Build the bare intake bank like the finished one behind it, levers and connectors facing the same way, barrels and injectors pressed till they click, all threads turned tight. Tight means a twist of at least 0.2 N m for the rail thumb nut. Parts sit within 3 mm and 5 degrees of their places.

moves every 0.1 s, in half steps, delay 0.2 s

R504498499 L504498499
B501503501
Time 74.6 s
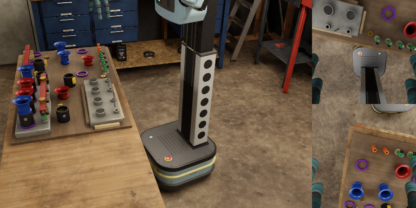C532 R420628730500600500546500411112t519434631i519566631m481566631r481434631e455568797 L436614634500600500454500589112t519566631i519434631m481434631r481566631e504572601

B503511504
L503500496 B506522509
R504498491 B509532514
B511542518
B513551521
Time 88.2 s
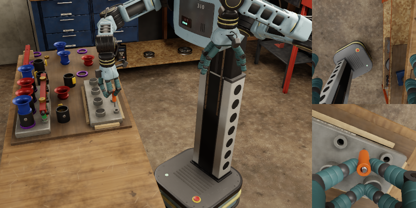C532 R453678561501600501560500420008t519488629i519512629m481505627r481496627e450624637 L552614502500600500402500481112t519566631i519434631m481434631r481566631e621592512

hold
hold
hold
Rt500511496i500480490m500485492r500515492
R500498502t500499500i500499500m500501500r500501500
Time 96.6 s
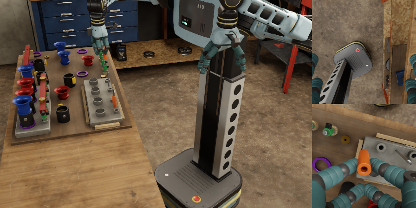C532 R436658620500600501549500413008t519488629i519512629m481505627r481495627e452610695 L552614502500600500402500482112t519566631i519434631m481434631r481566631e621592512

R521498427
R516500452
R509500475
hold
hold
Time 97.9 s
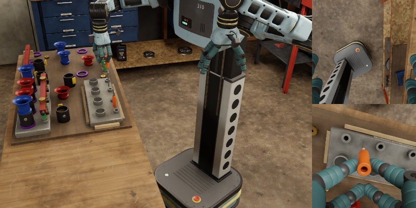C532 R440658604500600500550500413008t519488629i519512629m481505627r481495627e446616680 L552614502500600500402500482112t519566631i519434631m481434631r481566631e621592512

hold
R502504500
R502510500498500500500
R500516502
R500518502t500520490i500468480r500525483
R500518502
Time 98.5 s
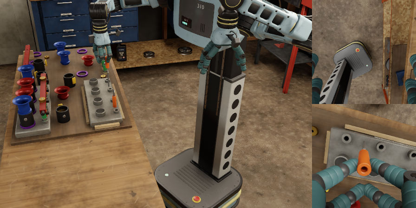C532 R441659604500600500550500413008t519488629i519512629m481505627r481495627e446616680 L552614502500600500402500482112t519566631i519434631m481434631r481566631e621592512

R502520502
R502528502
R502542502
R502558502
R502570502
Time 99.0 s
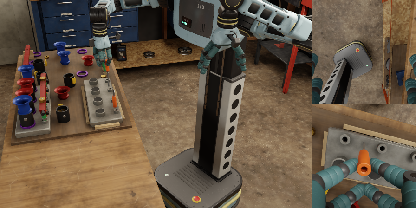C532 R440665604500600499550499413008t519488629i519512629m481505627r481495628e447618681 L552614502500600500402500482112t519566631i519434631m481434631r481566631e621592512

R502574502
R502570502
R502558502
R502542502500500500500
R502526502
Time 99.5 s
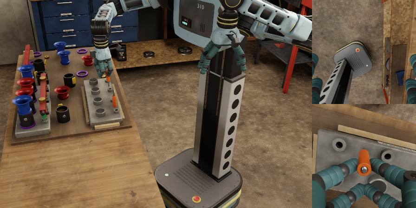C532 R440679604500600499550499413008t519488629i519512629m481505627r481495628e448622681 L552614502500600500402500482112t519566631i519434631m481434631r481566631e621592512

hold
hold
hold
Rt500510496i500482492m500487493r500513493
R502502502t500499500i500499500m500501500r500501500
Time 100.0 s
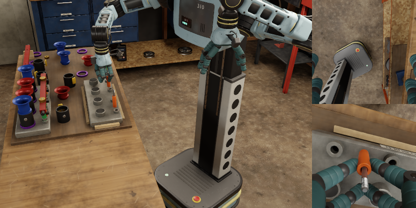C532 R440683604501600500550499413009t519488629i519513630m481505628r481495628e449623681 L552614502500600500402500482112t519566631i519434631m481434631r481566631e621592512

Rt500498500i500502500m500502500r500498500
R502500502t500496500i500504500m500504500r500496500
Rt500493500i500507500m500509501r500490501
R500494502t500491501i500509501m500511502r500488502
R500480502t500495501i500505501m500511502r500489502
R502464500500500502500t500498501i500503501m500508502r500492502
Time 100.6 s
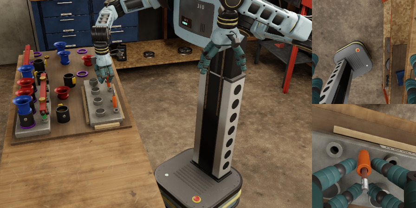C532 R440683605501600500550499413023t519480630i519519630m481514629r481487629e449623681 L552614502500600500402500482112t519566631i519434631m481434631r481566631e621592512

R502436500
R502412502r500497501
R500408510502498500500
R497422522t500499500i500501500m500502500r500497500
R489452551500492500500r500498500
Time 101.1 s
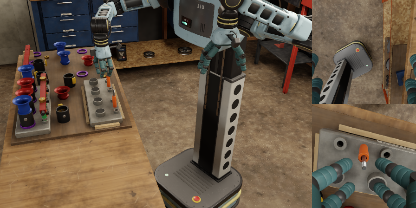C532 R440670605500600500550500413028t519478631i519522631m481521631r481479631e448619681 L552614502500600500402500482112t519566631i519434631m481434631r481566631e621592512

R482482584500488500500
R476510615500484500500
R472532631500482500500
R472544635500482500500
R473550629502482500500
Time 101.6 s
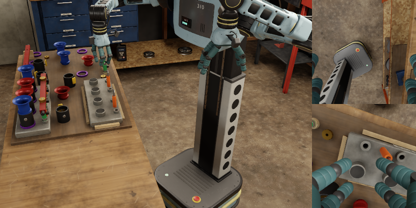C532 R437666622499600499557500418030t519477631i519523631m481523631r481477631e453611697 L552614502500600500402500482112t519566631i519434631m481434631r481566631e621592512

R476548615502484500500
R482542596502486500500
R487530571500490500500
R492520547
R495510525502496500500
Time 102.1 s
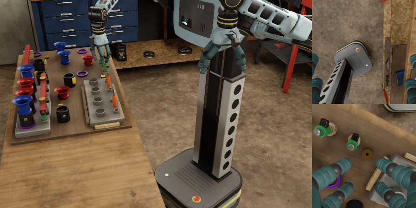C532 R431676646500600499566500425030t519477631i519523631m481523631r481477631e464599711 L552614502500600500402500482112t519566631i519434631m481434631r481566631e621592512

hold
R501502504
R502500502500500500500
hold
hold
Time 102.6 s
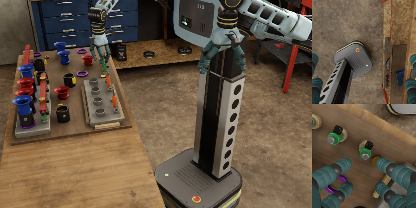C532 R431677648500600500567500426030t519477631i519523631m481523631r481477631e465598712 L552614502500600500402500482112t519566631i519434631m481434631r481566631e621592512

R502514498500502500500
R502528498
R502542498500502500500
R502546500t500505500i500494500m500495500r500506500
R502540500i500495499r500505499
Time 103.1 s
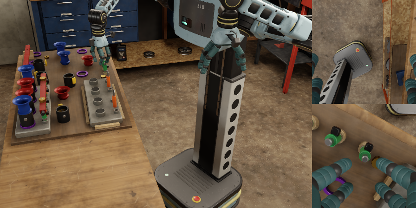C532 R431682648500600500566500425030t519477631i519523631m481523631r481477631e464599711 L552614502500600500402500482112t519566631i519434631m481434631r481566631e621592512

R502528500t500515495i500477491m500478492r500523491
R502514500t500504500i500495500m500496500r500504500
R502508500t500500501i500501501m500498501r500502501
Rt500496502i500505502m500503504r500497504
Rt500509496i500485494m500488495r500512495
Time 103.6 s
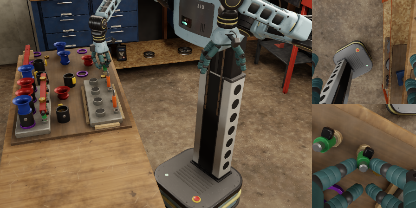C532 R431687648500600500566500425017t519483631i519516630m481513630r481488630e463601710 L552614502500600500402500482112t519566631i519434631m481434631r481566631e621592512

Rt500525487i500464478m500466478r500534478
R502496502t500535477i500452460m500456460r500544460
R502480502t500532479i500456463m500463466r500537466
R502460500t500531480m500464468r500536468
R503428495t500530481i500457464r500535469
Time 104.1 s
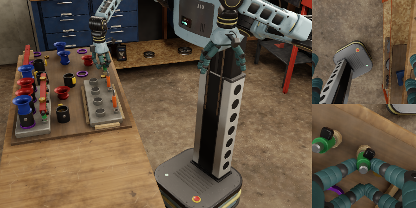C532 R431687648500600500566500425010t519486629i519513629m481505627r481496627e463601710 L552614502500600500402500482112t519566631i519434631m481434631r481566631e621592512

R505402485m500465469
R513388456
R522390423
R530404394
R533418374e430566416
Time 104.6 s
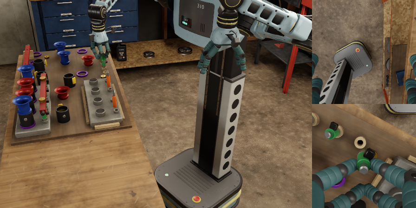C532 R432668641499600500566500425010t519486629i519513629m481505627r481496627e463599710 L552614503500600500402500482112t519566631i519434631m481434631r481566631e621592512

R537434365e425568390
R538444357e427560372
R539454353
R541462351
R541472351e461518347
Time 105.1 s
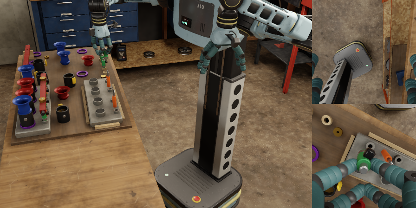C532 R440653610500600500566500425010t519486629i519513629m481505627r481496627e449612688 L552614502500600500402500482112t519566631i519434631m481434631r481566631e621592512

R542480349e472490349
R542490349e484474352
R539498351
R539512353
R539526355
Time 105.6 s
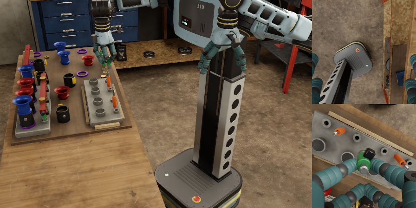C532 R448650578500600501566501425010t519486629i519513629m481505627r481496627e443612655 L552614502500600500402500481112t519566631i519434631m481434631r481566631e621592512

R537548363
R532568376
R525584409496498501500
R514590442t500529482
R506576473
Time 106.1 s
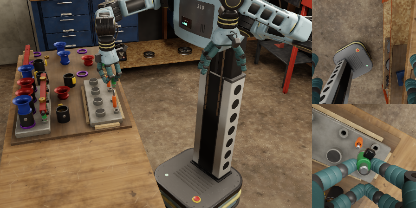C532 R455662552500600501567501425010t519486629i519513629m481505627r481496627e451614629 L552614502500600500402500481112t519566631i519434631m481434631r481566631e621592512

R502556492
R500532502
hold
hold
hold
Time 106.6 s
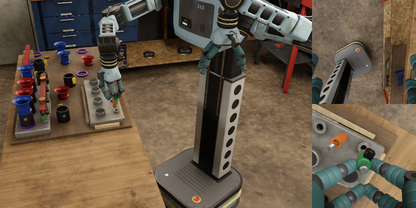C532 R456672549500600500567500426010t519486629i519513629m481505627r481496627e454618626 L552614502500600500402500482112t519566631i519434631m481434631r481566631e621592512

hold
hold
R502510502500492498500
R502520500498484498500
R502528500498484498500
R502530502
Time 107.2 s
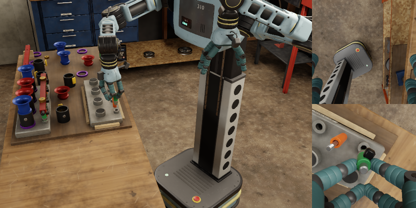C532 R456673549500600500570500428010t519486629i519513629m481505627r481496627e454619626 L552614502500600500402500481112t519566631i519434631m481434631r481566631e621592512

R501526504
R502522502
R500518502
R500516502
R499516504
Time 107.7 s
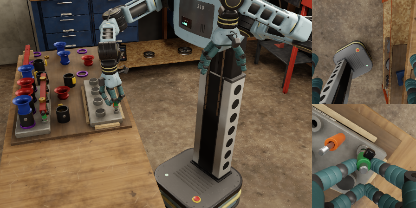C532 R456679549501600499573499431010t519486629i519513629m481505627r481496627e455621626 L552614502500600500402500482112t519566631i519434631m481434631r481566631e621592512

R501516504
R501516504
R501518504t500529483i500456463
R500522502
R500526502t500530482i500456461m500464467r500535467
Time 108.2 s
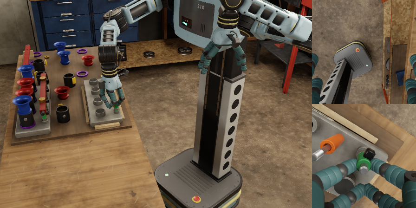C532 R456681549501600499573499431010t519487629i519513629m481505627r481496627e455622626 L552614502500600500402500482112t519566631i519434631m481434631r481566631e621592512

Rt500531480i500456463r500536467
hold
R499516504t500532480i500456462m500463466r500536466
R499508504
R499502504
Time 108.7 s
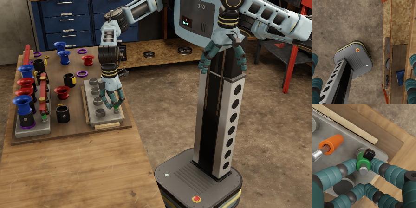C532 R456681549502600500573499431010t519486628i519512629m481505627r481496627e455622625 L553614502500600500402500482112t519566631i519434631m481434631r481566631e621592511

R499496504
R499494504
hold
hold
R502498502t500525486i500463474m500469476r500530476
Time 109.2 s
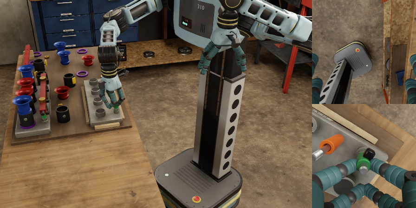C532 R456681549501600500573499431010t519486629i519513629m481505627r481496627e455622626 L552614502500600500402500481112t519566631i519434631m481434631r481566631e621592512

R502500502t500509497i500485494m500488494r500512494
Rt500499500i500501500m500501500r500499500
R500498502t500497500i500503500m500503500r500497500
Rt500496500i500504500m500504500r500496500
R500494502
R501480504
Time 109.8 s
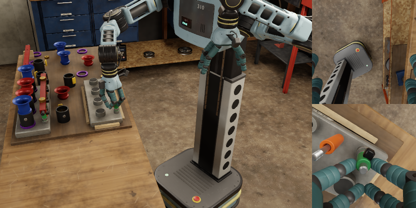C532 R456681549501600499573499431018t519482629i519516630m481509628r481492627e455622626 L552614502500600500402500482112t519566631i519434631m481434631r481566631e621592512

R501460504502500502500i500503501m500508502r500491502
R501438506t500498502i500503501m500510503r500489503
R499422514t500497502i500505501m500511503r500488503
R491424545m500508502
R478436583500502500500t500498500m500505501r500495501
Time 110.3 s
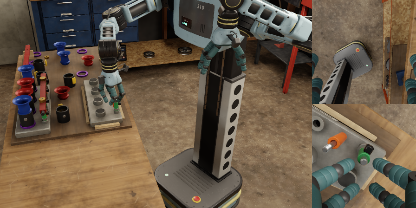C532 R456672549500600500573500431024t519479631i519520631m481518630r481483630e453618626 L552614502500600500402500482112t519566631i519434631m481434631r481566631e621592512

R469458620
R464476644t500499500m500502500r500498500
R461492655502504498500
R461500657
R462508660502504498500
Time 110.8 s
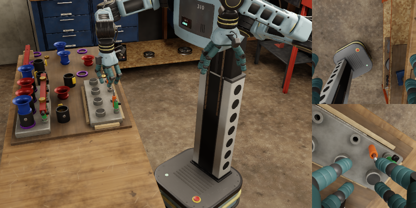C532 R450663572499600499572500430029t519477631i519522631m481523631r481478631e445616649 L552614502500600500402500482112t519566631i519434631m481434631r481566631e621592512

R462512660
R462516660502504500500
R462518660
R463522658502504498500
R461524657
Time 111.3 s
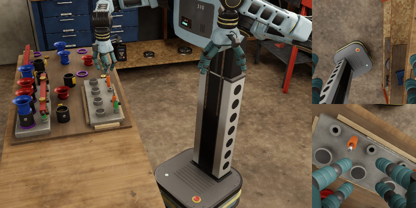C532 R441666608499600499570500428029t519477631i519522631m481523631r481477631e446614682 L552614502500600500402500482112t519566631i519434631m481434631r481566631e621592512

R461526657502504498500
R461526655
R464528654502504500500
R464530650
R469530637
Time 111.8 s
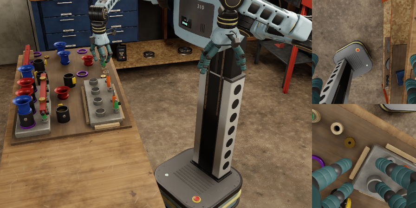C532 R433671637500600499568499427029t519477631i519522631m481523631r481477631e461603708 L552614502500600500402500482112t519566631i519434631m481434631r481566631e621592512

R474526615502502500500
R480522584
R487518554
R494512529
hold
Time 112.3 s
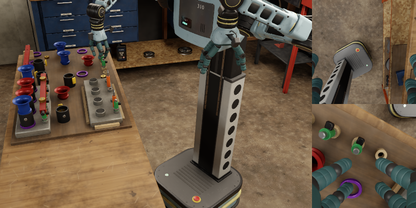C532 R428677659500600500567500426029t519477631i519522631m481523631r481477631e471594716 L552614503500600500402500482112t519566631i519434631m481434631r481566631e621592511

hold
hold
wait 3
R502498498
R503498496
hold
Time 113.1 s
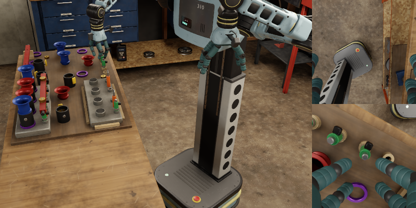C532 R427677661500600500567500426029t519477631i519522631m481523631r481477631e472594717 L552614502500600500402500482112t519566631i519434631m481434631r481566631e621592511

hold
hold
hold
R502514502500502500500
R502528502500504500500
R502544502
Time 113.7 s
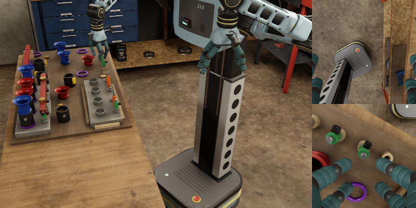C532 R427678661500600500567500426029t519477631i519522631m481523631r481477631e471594717 L552614502500600500402500482112t519566631i519434631m481434631r481566631e621592511

R502548500t500506500i500495500m500494500r500505500
R502540500t500505499i500495499m500495499r500505499
R502526500t500515494i500477491m500477491r500523491
R502514500t500505500i500496500m500496500r500504500
R502508502t500499502i500502502m500498502r500501502
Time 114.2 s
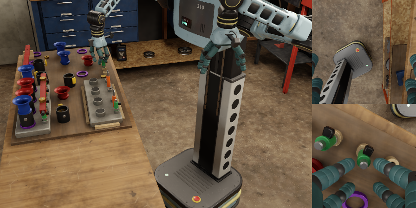C532 R427686661500600500566500425016t519484630i519516630m481516630r481484629e469597715 L552614502500600500402500482112t519566631i519434631m481434631r481566631e621592511

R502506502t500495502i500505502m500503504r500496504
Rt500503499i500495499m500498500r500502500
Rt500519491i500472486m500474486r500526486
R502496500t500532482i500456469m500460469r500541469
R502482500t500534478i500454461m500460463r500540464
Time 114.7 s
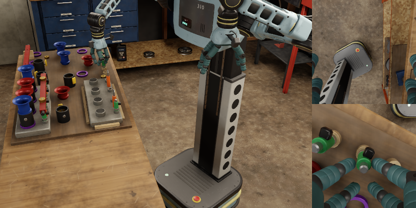C532 R427688661500600500566500425012t519486630i519514630m481505628r481494627e468597715 L552614502500600500402500482112t519566631i519434631m481434631r481566631e621592511

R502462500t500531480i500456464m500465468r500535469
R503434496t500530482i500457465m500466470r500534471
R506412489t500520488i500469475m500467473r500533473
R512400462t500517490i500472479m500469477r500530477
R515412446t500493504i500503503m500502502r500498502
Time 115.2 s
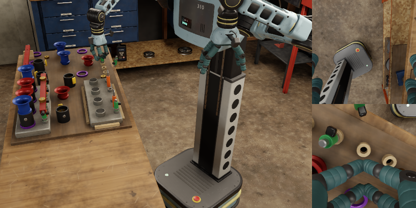C532 R428676660500600500566500425000t519495626i519504626m481505627r481495627e471594716 L552614503500600500402500482112t519566631i519434631m481434631r481566631e621592511

R513444456t500503500i500489496m500487495r500512495
Rt500492504i500508504m500507503r500493503
Rt500499501i500499500m500497499r500503499
R502498500t500497502i500508503m500506502r500494502
Rt500499502
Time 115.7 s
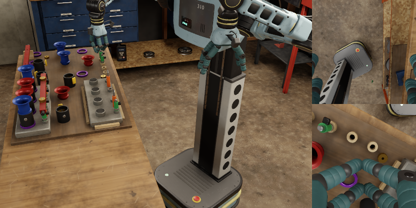C532 R429667653500600500566500425001t519489629i519507629m481507629r481492629e470595716 L552614502500600500402500482112t519566631i519434631m481434631r481566631e621592511

hold
hold
Rr500499501
hold
hold
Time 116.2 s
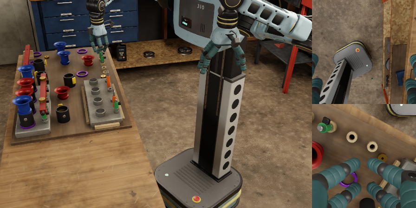C532 R429667653500600500566500425008t519488631i519512631m481511631r481488631e470595715 L552614502500600500402500482112t519566631i519434631m481434631r481566631e621592511

hold
hold
hold
hold
hold
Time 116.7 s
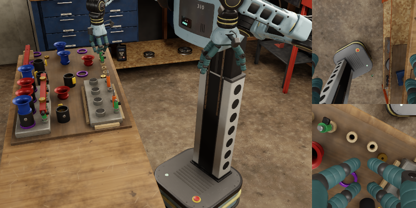C532 R429667653500600500566500425008t519488631i519512631m481512631r481488631e470595716 L552614502500600500402500482112t519566631i519434631m481434631r481566631e621592511

hold
hold
B499500500
B492499500
B481498500
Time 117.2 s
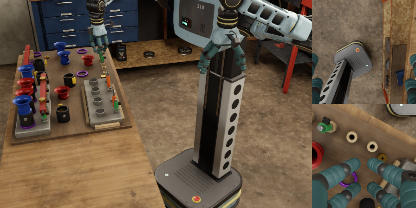C532 R429667653500600500566500425008t519488631i519512631m481512631r481488631e470595716 L552614502500600500402500482112t519566631i519434631m481434631r481566631e621592512

B469496500
B458494500
B449493500
B442493500
B437492500
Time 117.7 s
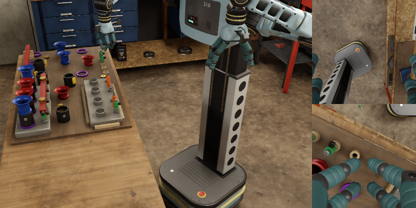C532 R444667669500600500566500425008t519488631i519512631m481512631r481488631e482594729 L566614518500600500402500481112t519566631i519434631m481434631r481566631e633592525

B434492501
B434492501
B436492500
B440492500
B447493500
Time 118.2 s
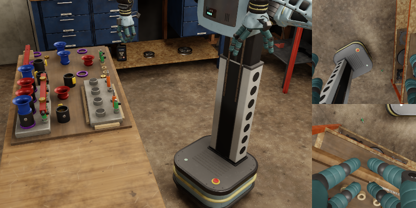C532 R465667692500600500566500425008t519488631i519512631m481512631r481488631e505595754 L588614542500600500402500481112t519566631i519434631m481434631r481566631e656592551

B456495500
B466496500
B476497500
B488498500
hold
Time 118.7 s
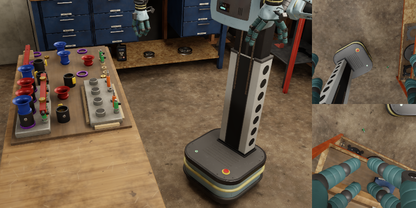C532 R480667709500600500566500425008t519488631i519512631m481512631r481488631e520595771 L603614558499600500402499481112t519566631i519434631m481434631r481566631e671592567

hold
hold
hold
hold
hold
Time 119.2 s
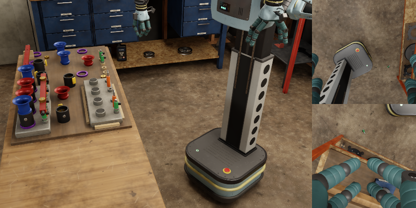C532 R479667708500600500566500425008t519488631i519512631m481512631r481488631e520595771 L602614558500600500402500481112t519566631i519434631m481434631r481566631e671592567

hold
hold
hold
R502502500 L502502500
R504506503e500506500 L504506503e500508500
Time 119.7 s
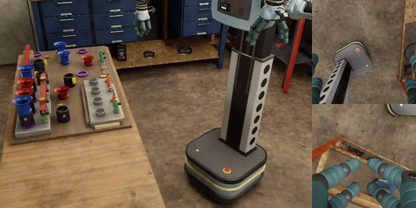C532 R480667708500600500566500425008t519488631i519512631m481512631r481488631e520595771 L603614558500600500402500481112t519566631i519434631m481434631r481566631e671592567

R504512503e500516500 L504514503e500514500
R502522502e500526500 L504522503e500524500
R500530500e500534500 L502530500e498532500
R500538500e498540500 L502538500e498540500
R502546500e500546500 L502546500e498546500
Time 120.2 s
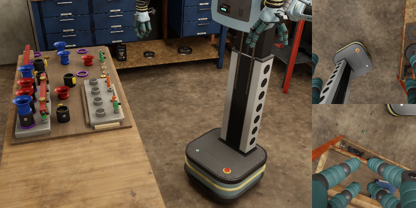C532 R480671709500600500566500425008t519488631i519512631m481512631r481488631e520598771 L603618558500600500402500481112t519566631i519434631m481434631r481566631e672595568

R502552500e500552500 L502554502e500552500
R504562503e498558500 L502560502e502558500
R502564502e498558500 L502564502e502558500
R502560500e498554500 L502560500e502556500
R502554500e498552500 L502554500e500552500
